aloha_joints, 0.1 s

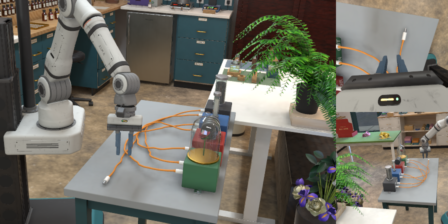R joints 54 21 111 -13 40 52, 335 -437 78, -2 -22 -98, -99 11 0, 26. Torso joints 362. Camera 290 -1605 687, 14 92 -37, 99 -13 6
[0.946, 0.362, 1.932, -0.229, 0.697, 0.902, 0.24, 0.362]

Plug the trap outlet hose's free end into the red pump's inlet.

[1.031, 0.415, 1.899, -0.265, 0.692, 1.019, 0.24, 0.362]
